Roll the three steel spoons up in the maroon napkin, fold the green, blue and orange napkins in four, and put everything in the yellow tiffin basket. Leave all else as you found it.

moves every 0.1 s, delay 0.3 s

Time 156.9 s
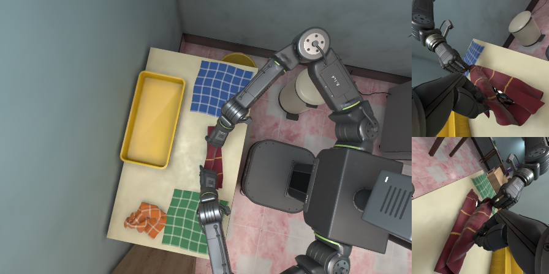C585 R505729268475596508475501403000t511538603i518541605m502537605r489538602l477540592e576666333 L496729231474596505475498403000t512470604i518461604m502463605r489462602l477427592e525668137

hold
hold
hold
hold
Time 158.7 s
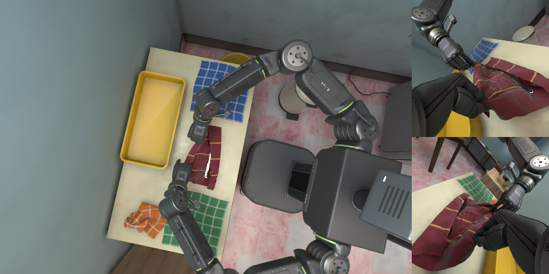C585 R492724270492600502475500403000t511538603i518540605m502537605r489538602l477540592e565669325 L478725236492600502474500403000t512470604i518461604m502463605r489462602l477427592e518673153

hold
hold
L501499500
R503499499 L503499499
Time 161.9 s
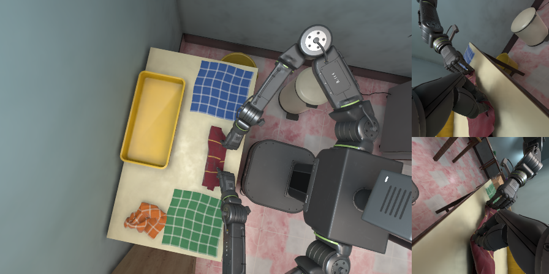C585 R522743264466594501481495402000t511539603i519541605m502537605r489538602l477540592e582672339 L516743228467594511481505402000t512470604i518461604m502463605r489462602l477427592e527674132

L501500500
Li498508496
Li499494502
hold
Li501495501
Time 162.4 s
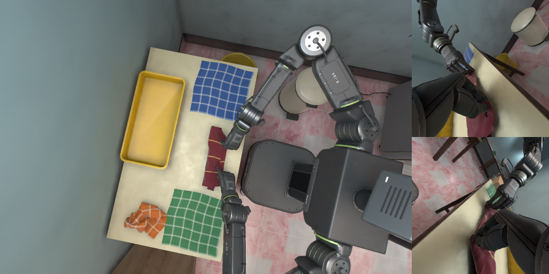C585 R522744264466594501481494402000t511539603i519541605m502537605r489538602l477540592e582672339 L516743228467594511481505402000t512470604i518461604m502463605r489462602l477427592e527674132

Li500494501
Li500494501
Li500494501
Li500494500
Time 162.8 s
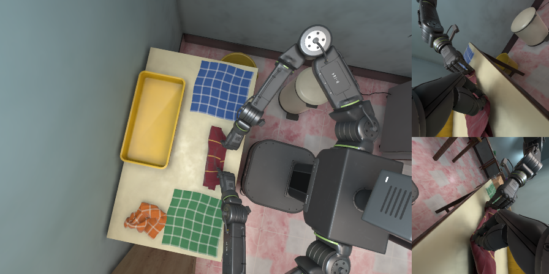C585 R522744264466594501481495402000t511539603i519541605m502537605r489538602l477540592e582672339 L516743228467594511481505402000t515459600i517447608m503465604r489462602l477427592e527674132

Li500494500
Li500494500
Li500494500
Li500494499
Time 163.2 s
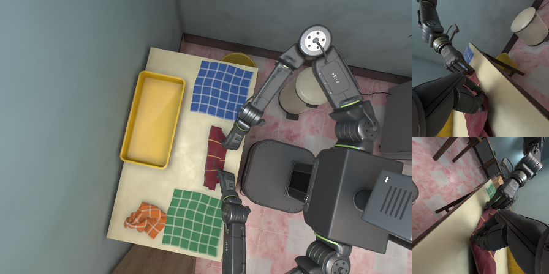C585 R522744264466594501481495402000t511539603i519541605m502537605r489538602l477540592e582672339 L516743228467594511481505402000t516451597i517438609m504468602r489462602l477427592e527674132

Li500494500
Li500494499m500501499
Li501494499
Li501495499
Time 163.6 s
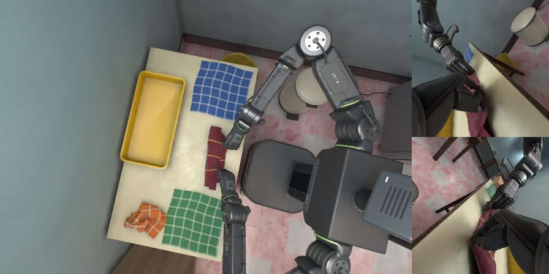C585 R522744264466594501481495402000t511539603i519541605m502537605r489538602l477540592e582672339 L516743228467594511481505402000t516445593i518430608m504469602r489462602l477427592e527674132

Ri499506502 Li500498499
hold
Li500502500
Rt505521487i498506501 Li500504500
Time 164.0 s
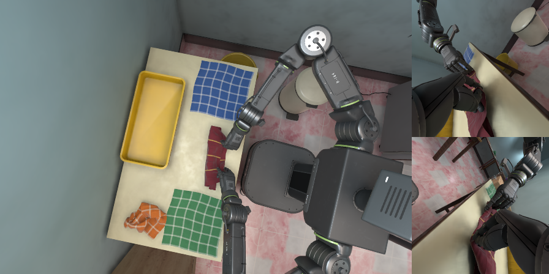C585 R522744264466594501481495402000t511539603i519541605m502537605r489538602l477540592e582672339 L516743228467594511481505402000t517443591i518423607m504469601r489462602l477427592e527674132

Ri498506501 Li500505500
Ri499506501
Ri499506500 Li500504499
Ri499506500 Li500504499
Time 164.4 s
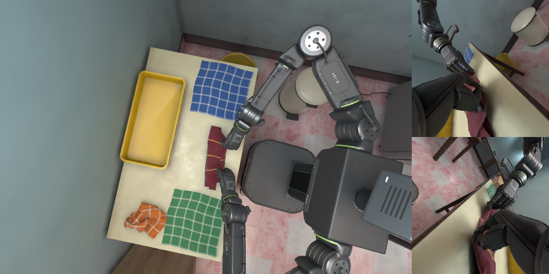C585 R522744264466594501481495402000t511546600i518552608m502538606r489538602l477540592e582672339 L516743228467594511481505402000t517443591i518426607m504469601r489462602l477427592e527674132

Ri499506500 Li500504499
Ri500506500 Li500504499
Ri500506500
Ri500506499
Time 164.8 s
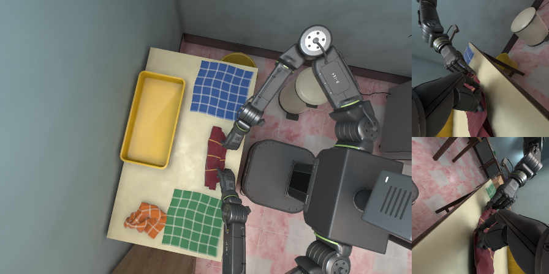C585 R522744264466594501481495402000t512553597i518563609m504533602r489538602l477540592e582672339 L516743228467594511481505402000t517443591i518431606m504469601r489462602l477427592e527674132

Ri500506499
Ri500506499
Ri500506499
R504499501i500506499 L503499497
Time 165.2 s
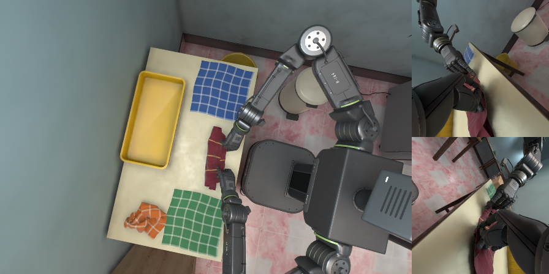C585 R522744264466594501481495402000t514559593i518571608m504531601r489538602l477540592e582672339 L516743228467594511481505402000t517443591i518433605m504469601r489462602l477427592e527674132

R508499502i500506499 L506499494
R511498503i500505499 L508498492
R512498504 L509498491
R512498504i500501500 L509498491
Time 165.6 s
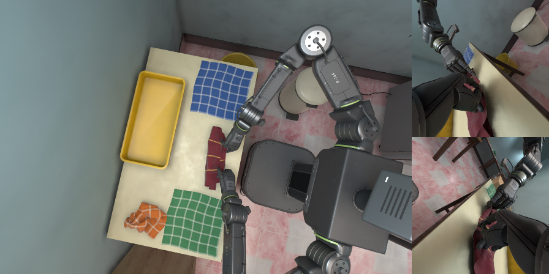C585 R522744265466594501481494402000t515563590i519578607m505530601r489538602l477540592e582672339 L517743227467594511481505402000t517443591i518433605m504469601r489462602l477427592e527674132

R512498504 L508498491
hold
R506499501 L504499496
hold
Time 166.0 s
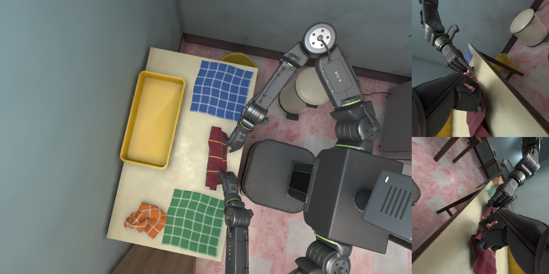C585 R526743266466594501481494402000t516564589i519582607m505530601r489538602l477540592e586672341 L519743225467594511481505402000t517443591i518433605m504469601r489462602l477427592e529675129

hold
hold
Rt499489507i499484501m499509503r499508500l499504500 Lt497515509i500512500m499490502r500492501l499512501
R501499500t497459515i499479499m497531505r500523500l499520501 Lt495546514m499467503r499482501l499512500
Rt497454514i499489498m499531504r499527501l500526500 Lt495557511i500506500m500460502r499477500l500503499
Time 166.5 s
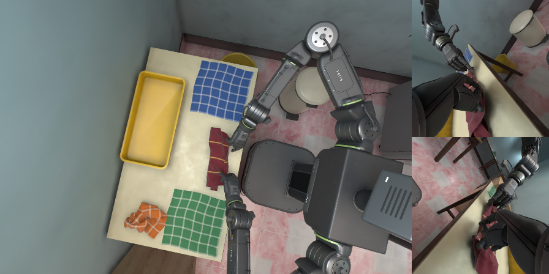C585 R527743267466594501481494402000t516564589i519582607m505530601r489538602l477540592e588673342 L520743223467594511481505402000t517443591i518433605m504469601r489462602l477427592e530675127

Rt498458508i500503498m500529502r501520500l501525500 Lt497544504i500492500m501469500r500480500l501492499
Rt499476502m501515500l501513499 Lt499516499i500487500m500486500r501483499
Rm501508499r501507499l501507499 Lt500499500i500489500m500497501
Lt501494501l500497500
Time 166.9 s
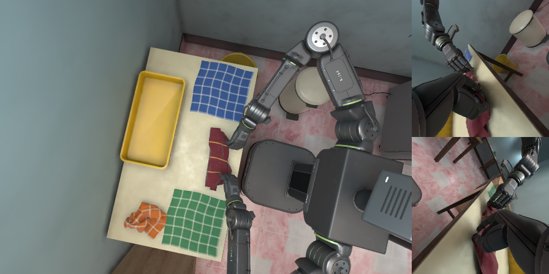C585 R528743267466594501481494402014t513532603i518564606m502555606r489558603l475557593e588673342 L520743223467594511481505402024t513480605i518443605m503441604r489446603l476437592e530675127

Lm500502501r500498500
Rm500501500l500501500 Lt500498500
hold
hold
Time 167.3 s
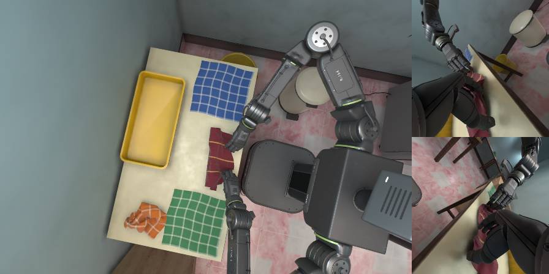C585 R527743267466594501481495402049t512509605i518570605m504570605r490570602l477572592e588673342 L520743223467594511481505402052t512494605i518430606m504428605r489430602l477428592e530675127

R501499500 L501499499
R501498500 L501498499
R501497500 L501498498
R502497500
R502497500 L501498498
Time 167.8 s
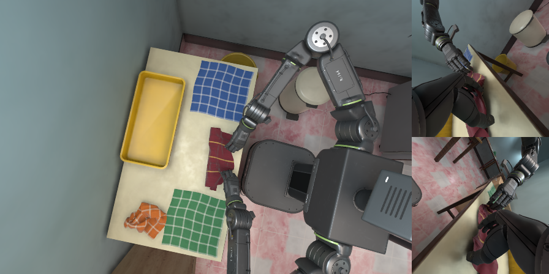C585 R528743267466594501481495402050t512508605i518570605m504571605r490571602l477573592e588673342 L520743223467594511481505402050t512492605i518430606m504430605r489429602l477427592e530675127

hold
R502497500 L501498498
hold
R502497500 L501498498
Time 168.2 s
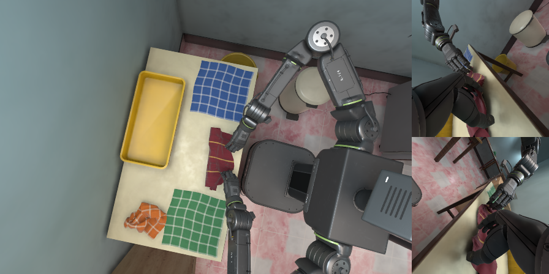C585 R528742267466594501481495402050t512508605i518570605m504571605r490571602l477573592e588672342 L520742223467594511481505402050t512492605i518430606m504430605r489429602l477427592e530674126

R501497500
hold
R501498500 L501499499
hold
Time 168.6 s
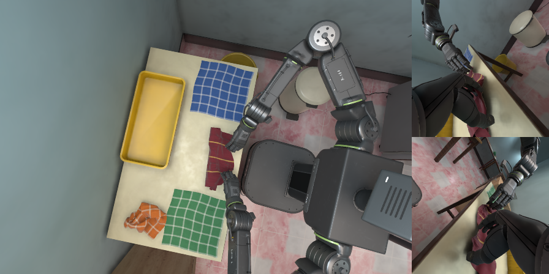C585 R528741267466594501481495402050t512508605i518570605m504571605r490571602l477573592e589672342 L520742222467594511481505402050t512492605i518430606m504430605r489429602l477427592e531674126

R502498500 L501499499
L501499499
R501499500
hold
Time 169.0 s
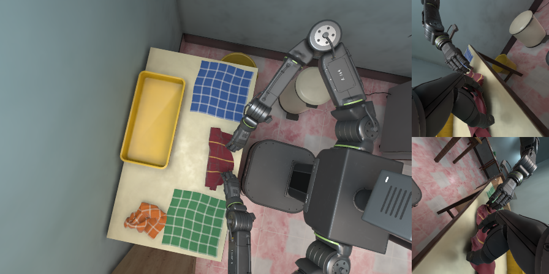C585 R528741267466594501481494402050t512508605i518570605m504571605r490571602l477573592e589672342 L520742222467594511481505402050t512492605i518430606m504430605r489429602l477427592e531674126

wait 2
R500491499500503499500t500494500i500505500m500505500r500505500l500505499 L500490499500496499500t500505500i500495500m500495500r500495500l500496499
R499484499499507498500t500490500i500510500m500510500r500510500l500508497 L499482499500492498500t500510500i500490500m500490500r500490500l500492497
R497479500499512497500l500507497 L497476500500487497500
R495480500499515496500 L496477501499483496500
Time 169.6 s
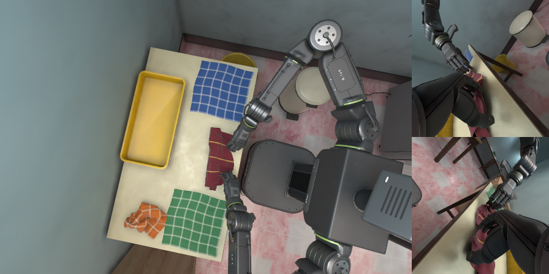C585 R528741267466594501481494402050t512508605i518570605m504571605r490571602l477573592e589672342 L520741222467594511481505402050t512492605i518430606m504430605r489429602l477427592e531674125

R493483500499518495500 L495482502499480495500
R492487500499519495500e494492496 L495486502499479494500l500499500
R492490500498519495500e493493495 L495490502500479494500
R491492500498519495500 L495492502500479495500
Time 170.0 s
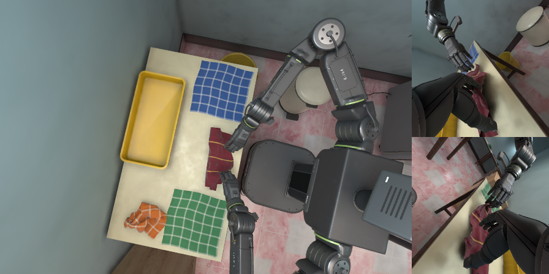C585 R527735267469595504471494405069t512499605i518580606m504580605r490581602l478578590e590670342 L519735222469595507493505400068t512501605i518420606m504420605r489419602l477419589e532672125

R491494500498519495500 L495494502500479495500
R491495500498519495500 L494494503501478495500e493497511
R491495500498519495500 L494494502501478495500
R492495501497519496500 L494495502501478495500
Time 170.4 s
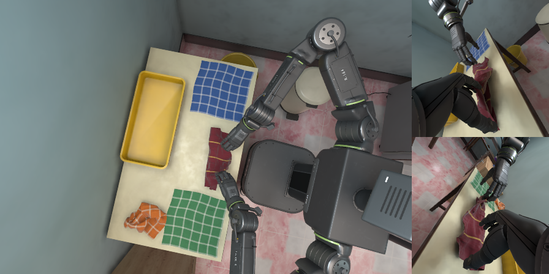C585 R524732268476597508451495413070t512498605i518580605m504580605r490581602l478578590e588667341 L518732222475597500517504402070t512502605i518420606m504420605r489419602l477418589e530671127

R491495501497519496500 L495495502501479496500
R491495501497519496500 L494496502502479496500
R491496501497519496500 L494496502502479496500
R491496500496519497500 L494496502502479495500
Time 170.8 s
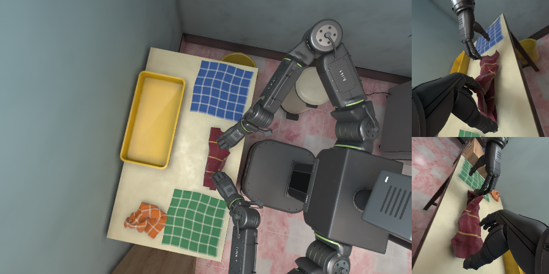C585 R522730268484598510433497426070t512498605i518580605m504580605r490581602l478578590e585667340 L516730223482598495541503409070t512502605i518420606m504420605r489419602l477418589e528671130

R492496500496519497500 L495496502503478496500
R492495501496519497500e491497494 L495496502503478496500e494497512
R492496502496519497500 L495496501503478496500e495495512
R491496501496519497500 L495496501503479496500
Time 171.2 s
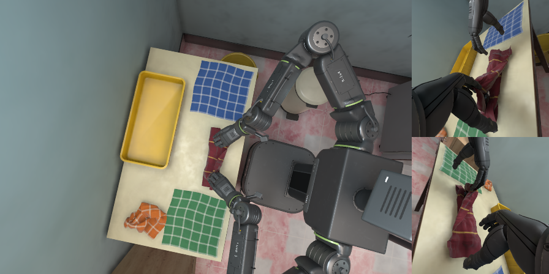C585 R519729268491599509419498442070t512498605i518580605m504580605r490581602l478578590e583667338 L514729223488599493561502421070t512502605i518420606m504420605r489419602l477418589e526671134

R491496501496519498500 L495496501504479496500e496492512
R491496501496518498500 L494496502504479497500e496488513
R492496501496517498500 L495496501504481497500e498483514
R494497501496515499500 L496497501503483498500e499480514
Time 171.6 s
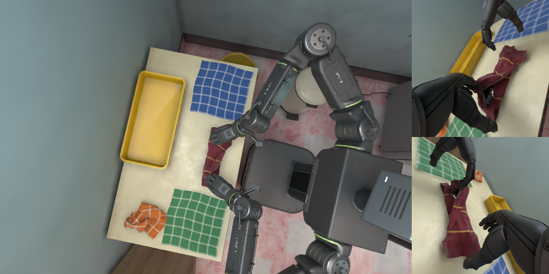C585 R516728269496600506408499461070t512498605i518580605m504580605r490581602l478578590e580666336 L512728224495600495579501439070t512502605i518420606m504420605r489419602l477418589e524670137

R496497501497512499500 L497497500502486499500e499484512
R497498500498509500500 L498498500502490499500e500487510
L499498500501494499500
hold
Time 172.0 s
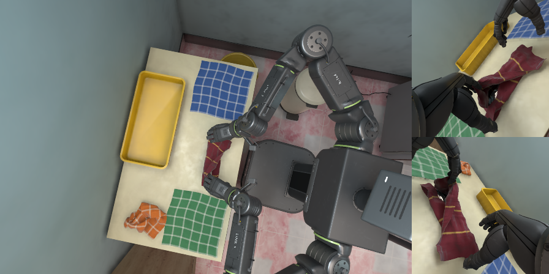C585 R513727269499600502402500480070t512498605i518580605m504580605r490581602l478578590e577666335 L510727225499600498590500457070t512502605i518420606m504420605r489419602l477418589e524665141

L501499500500499500500
hold
R501499500
hold
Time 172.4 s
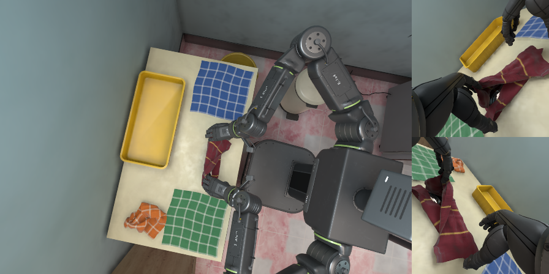C585 R512727269499600500401499487070t512498605i518580605m504580605r490581602l478578590e576666334 L509726225500600500594500466070t512502605i518420606m504420605r489419602l477418589e524661144

L503500499500501499500
L507501499499502498500e501495501
L513502499498504495500e503489503
L519503499497505493500e503487505
L522505499496506491500e502490505
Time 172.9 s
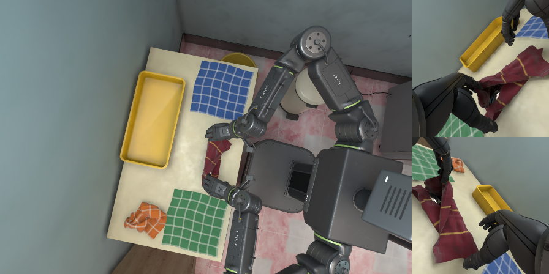C585 R512727269499600500401499487070t512498605i518580605m504580605r490581602l478578590e576666334 L510727225501600500594499466070t512502605i518420606m504420605r489419602l477418589e524661144

L523508498496506490500
L522512498496507491500
L520515498496507491500
L518518499496506492500
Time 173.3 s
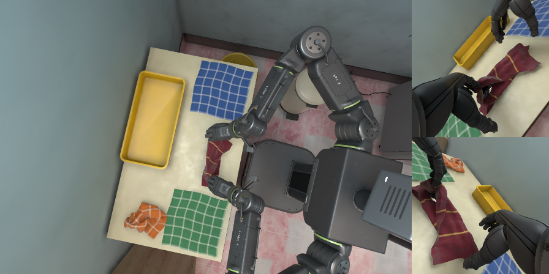C585 R512727269499600500401499487070t512498605i518580605m504580605r490581602l478578590e576666334 L516728224508600496592491461070t512502605i518420606m504420605r489419602l477418589e524658145

L516520499496505493500
L514520499497504494500
L511519499497503495500
L508516499498502496500
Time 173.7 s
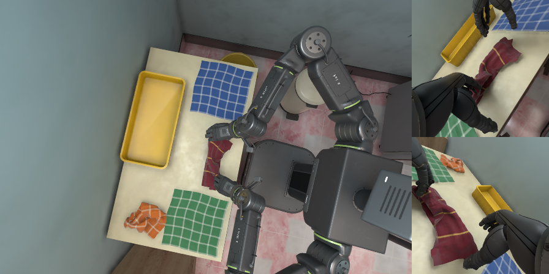C585 R512727269499600500401499487070t512498605i518580605m504580605r490581602l478578590e576666334 L522733224517598491587480455070t512502605i518420606m504420605r489419602l477418589e524659146

L506513500498502497500
L504509500499501498500
hold
hold
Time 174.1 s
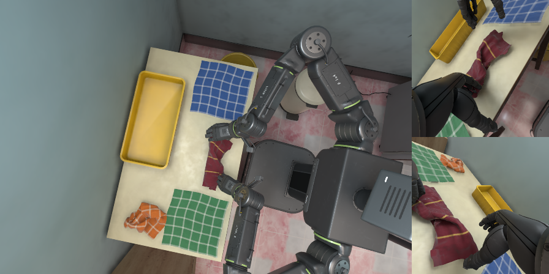C585 R512727269499600500401499487070t512498605i518580605m504580605r490581602l478578590e576666334 L526739224523597487584474453070t512502605i518420606m504420605r489419602l477418589e522662148

hold
hold
Li500509501
Li500513501
Li500513501
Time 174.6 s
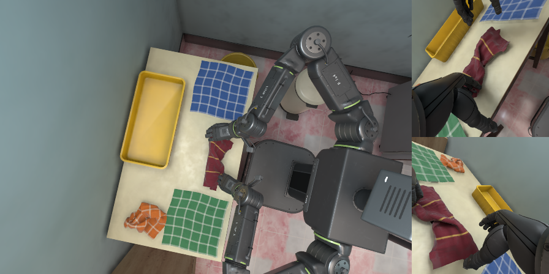C585 R512727269499600500401499487070t512498605i518580605m504580605r490581602l478578590e576666334 L526741224524596486584472452070t512502605i518420606m504420605r489419602l477418589e521664149

Li500513500
Li500512499
Li500511499
hold
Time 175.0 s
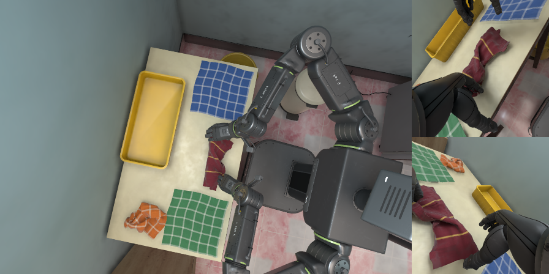C585 R512727269499600500401499487070t512498605i518580605m504580605r490581602l478578590e576666334 L526741224524596486584472452063t512502605i518433607m504420605r489419602l477418589e521664149

hold
hold
hold
hold
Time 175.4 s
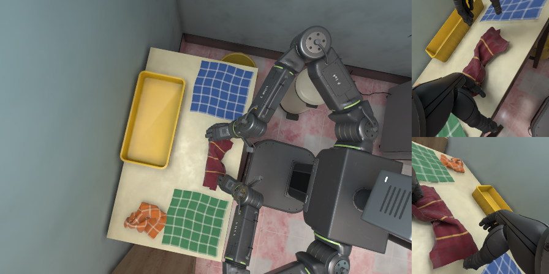C585 R512727269499600500401499487070t512498605i518580605m504580605r490581602l478578590e576666334 L526741224524596486584472452057t512502605i518445606m504420605r489419602l477418589e521664149

L503500497
L505499494
L507499490
L509498488
L510496486e505496488
L510493487
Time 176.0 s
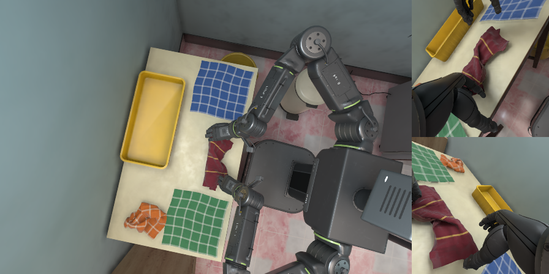C585 R512727269499600500401499487070t512498605i518580605m504580605r490581602l478578590e576666334 L527741223524596486584472452056t512502605i518446606m504420605r489419602l477418589e521664148

L508489489
L506487491
L504486493
L503487495
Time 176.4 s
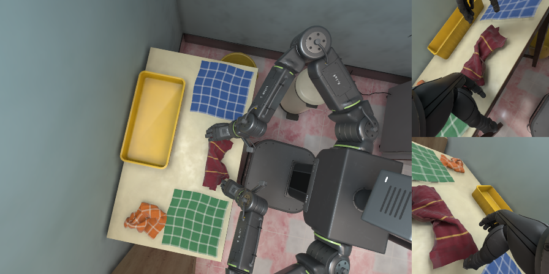C585 R512727269499600500401499487070t512498605i518580605m504580605r490581602l478578590e576666334 L530739219524596486584473452056t512502605i518446606m504420605r489419602l477418589e523663145

L502488497
L501491498
L501494499
hold
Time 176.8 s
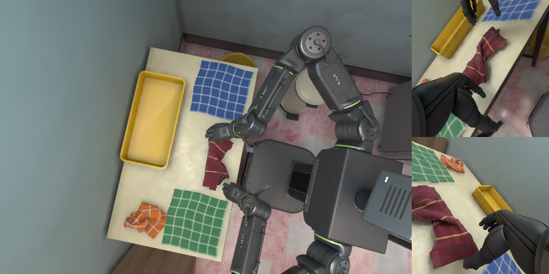C585 R512727269499600500401499487070t512498605i518580605m504580605r490581602l478578590e576666334 L531735216524596486584473452056t512502605i518446606m504420605r489419602l477418589e525661141

hold
hold
R499501499t500501500i500499500m500499500r500499500l499502499 L497498502t500496500i500484500m500504500r500504500l500503501
R498502498500501500500t500504500i500498500m500498500 L493497504501499502500t500501500i500473500m500499500r500499500l500499500
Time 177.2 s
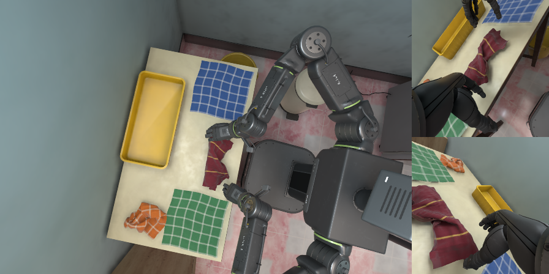C585 R512727269499600500401499487070t512498605i518580605m504580605r490581602l478578590e576666334 L531733216524596486584473452056t512502605i518446606m504420605r489419602l477418589e526660140

R496504496t500501500i500499500m500499500 L488495507502498503500m500498500
R494505495 L484494508503497504500
R493506494500501500500i500501500 L482493510503496505500
R494507495 L480493511503496505500e498497506
R495508496 L480494512503496506500e498495510
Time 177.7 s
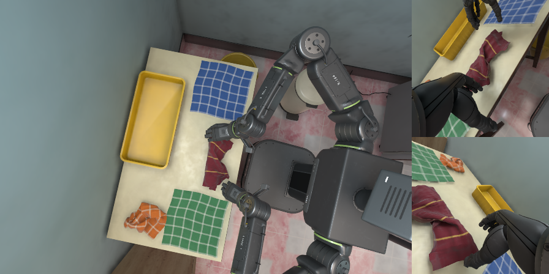C585 R511727269499600500401499488066t513501605i518579605m504579605r490580602l477578591e575666333 L529733217523597487584474453068t512502605i518422606m504420605r489419602l477418589e526659141

R496509497 L480495512503496506500
R497510497 L480497512503496506500
R498511498 L480498512503496506500
R499511499500501500500 L480500512503497507500
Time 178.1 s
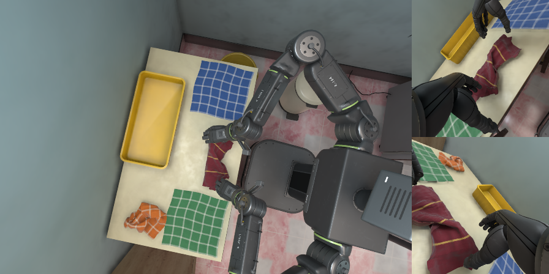C585 R509730267500600500401500489067t512500605i518580605m504579605r490580602l477578591e573667332 L522731221518598491587480456071t512503605i518419606m504419605r489418602l477418589e525659143

R500511499 L480500512503497507500
R501511499 L480502512503497507500
R501511499 L481503512503496507500
R501512500 L481505512503496507500
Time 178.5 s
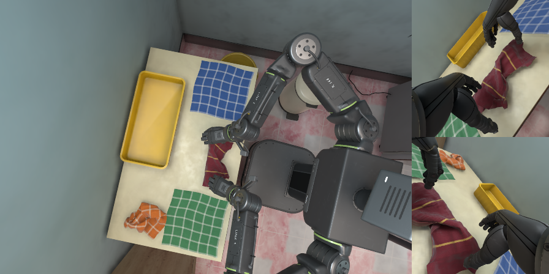C585 R508733266500600500401500489067t512500605i518580605m504579605r490580602l477578591e571670331 L515730225512599495590487459071t512503605i518419606m504419605r489418602l477418589e524659146

R501512500 L483508512502497506500
R501512500e498505500 L487513509502498505500
R501511500e497504498 L492518506
R501511499 L496522502501499502500
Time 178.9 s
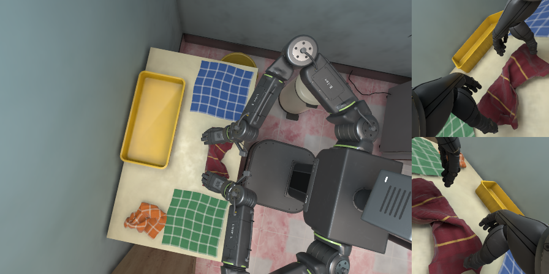C585 R508737266500600500401500490067t512500605i518580605m504579605r490580602l477578591e570672331 L508731229504600498593495462071t512503605i518419606m504419605r489418602l477418589e522660149

R501511499 L499523500e495514506
R501510499 L500522500e496511507
R501509500 L501519500
R501507500 L501516499
